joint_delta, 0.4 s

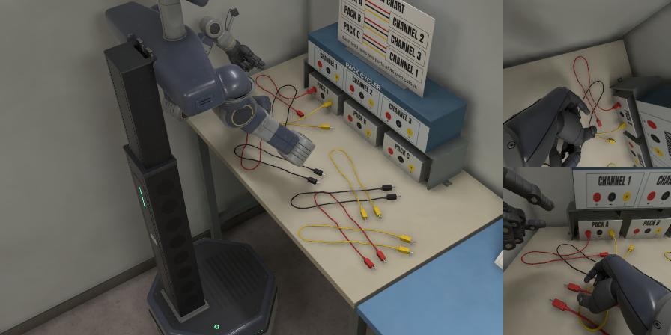R joints 3 38 -98 100 -12 -86 133, 359 141 901, 20 55 -81, 94 -35 0, 13, tips 15 27 124, 15 66 125, 6 44 75, -10 40 66, -22 39 60. L joints 55 12 -36 129 31 -107 105, 425 211 1029, 52 -74 -43, -19 -59 79, 13, tips 15 -27 124, 15 -67 125, 6 -44 74, -10 -40 66, -21 -39 59. Torso joints 643. Base. Camera -512 -1379 2266, 35 64 -69, 85 -53 -6

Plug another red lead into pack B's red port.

R477502520469503516502501t500500500i499501500m500500500r500500500l500500500 L500500500500500500500499t500500500i500501500m500500500r500500499l500500500 B500500500
